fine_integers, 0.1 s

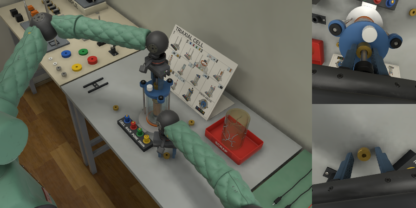R 654 -62 19, -1 -1 -100, -69 72 0, 48. L 758 118 235, 0 0 -100, 5 100 0, 32. Base. Camera 82 -666 1151, 46 54 -71, 76 -65 -1
65439,-6238,1916,11658,-29082,34,4808,75808,11803,23458,-844,-31366,55,3168,0,0,0

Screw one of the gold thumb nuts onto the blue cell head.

65415,-6278,1731,11666,-29092,25,4808,75784,11817,22502,-842,-31365,41,49,1,-3,-3
